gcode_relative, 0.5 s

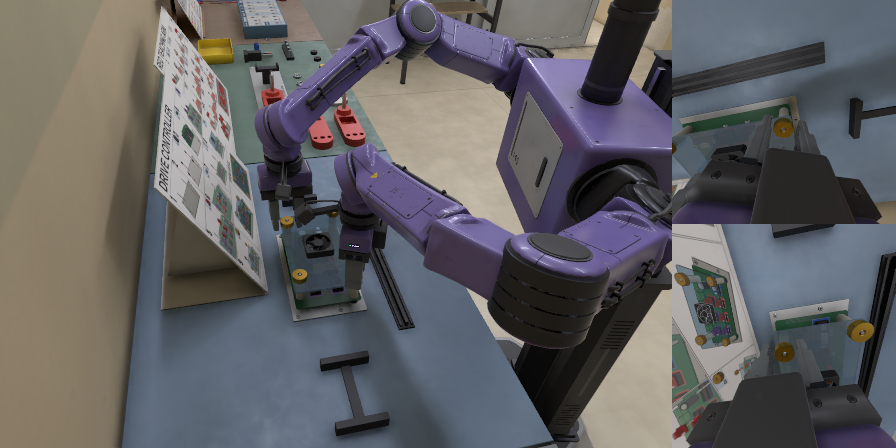R 571 13 75, 0 0 -100, -96 -27 0, 34. L 439 153 76, 0 0 -100, 15 99 0, 35. Base. Camera 478 766 696, 0 -77 -64, -100 -2 3

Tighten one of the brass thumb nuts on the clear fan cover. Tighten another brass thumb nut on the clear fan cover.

T1 G91 G1 X0.5 Y0.3 Z0.4 A0.1 B0.0 C59.3 S34.0
T2 G91 G1 X0.4 Y0.0 Z-0.2 A-0.1 B-0.1 C59.2 S34.1
